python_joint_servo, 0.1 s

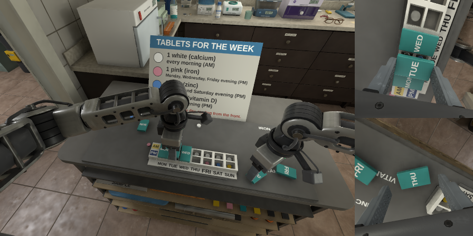R joints 71 50 -92 116 -108 81 26, 373 -185 60, 0 0 -100, -65 76 0, 76. L joints 56 27 -72 104 -119 98 161, 395 75 64, 0 0 -100, -100 -1 0, 55. Torso joints 415. Base. Camera 118 15 507, 67 13 -73, 18 -98 0
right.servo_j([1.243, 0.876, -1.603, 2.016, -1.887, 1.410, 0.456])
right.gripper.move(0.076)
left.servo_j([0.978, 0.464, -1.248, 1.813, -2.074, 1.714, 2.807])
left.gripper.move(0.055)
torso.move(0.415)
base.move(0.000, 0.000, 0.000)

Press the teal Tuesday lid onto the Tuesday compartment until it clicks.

right.servo_j([1.213, 0.866, -1.617, 1.992, -1.918, 1.382, 0.451])
left.servo_j([0.969, 0.463, -1.255, 1.798, -2.085, 1.699, 2.796])
left.gripper.move(0.045)
